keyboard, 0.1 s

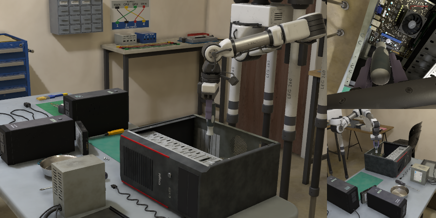R 171 501 1653, 0 100 1, -24 1 -97, 31. Base. Camera 731, 0 28 96, 100 -1 0

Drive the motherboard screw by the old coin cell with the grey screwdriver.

> d1 f2 w1 e12 x9
